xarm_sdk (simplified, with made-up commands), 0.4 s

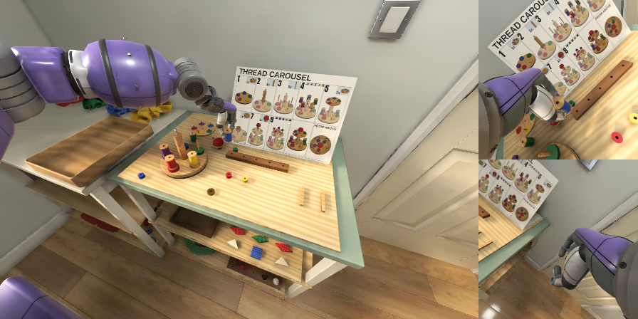R 534 -345 231, 0 0 -100, 99 17 0, 12, tips 17 28 106, 18 66 108, 6 43 74, -10 40 66. L 619 224 124, 1 0 -100, -97 26 -1, 14, tips 15 -26 124, 16 -66 125, 6 -45 63, -11 -43 56. Base. Head 20 43. Camera 190 28 436, 69 24 -68, 33 -94 0
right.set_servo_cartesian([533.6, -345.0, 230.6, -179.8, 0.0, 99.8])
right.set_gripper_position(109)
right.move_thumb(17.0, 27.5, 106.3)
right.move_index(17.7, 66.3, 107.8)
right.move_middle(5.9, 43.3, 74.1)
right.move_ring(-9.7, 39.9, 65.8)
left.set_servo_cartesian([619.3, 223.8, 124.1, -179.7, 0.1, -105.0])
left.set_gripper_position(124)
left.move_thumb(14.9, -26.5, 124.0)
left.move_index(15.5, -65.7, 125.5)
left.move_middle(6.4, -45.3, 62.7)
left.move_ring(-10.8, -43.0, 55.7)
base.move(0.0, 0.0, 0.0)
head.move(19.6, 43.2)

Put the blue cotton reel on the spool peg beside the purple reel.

right.set_servo_cartesian([533.7, -344.9, 231.4, -179.8, 0.0, 99.8])
right.set_gripper_position(110)
right.move_thumb(16.9, 27.3, 106.3)
right.move_index(16.9, 66.4, 107.7)
right.move_middle(5.9, 43.4, 74.3)
right.move_ring(-9.8, 39.9, 65.9)
left.set_servo_cartesian([608.6, 331.4, 143.0, -180.4, 0.3, -105.0])
left.set_gripper_position(0)
left.move_thumb(15.4, -35.2, 122.1)
left.move_index(16.6, -57.1, 123.5)
left.move_middle(6.4, -45.3, 62.6)
left.move_ring(-10.8, -43.0, 55.6)
base.move(0.0, 0.1, 0.0)
